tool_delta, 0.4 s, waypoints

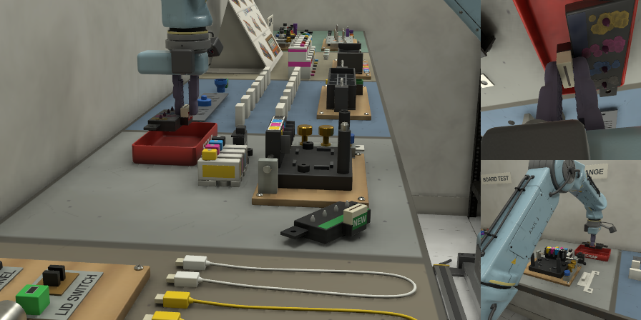R -81 218 1088, 0 100 0, -98 0 18, 11. Base. Camera 1141, 0 27 96, 100 1 0

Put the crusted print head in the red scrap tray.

R500499529500500500489 B500500500
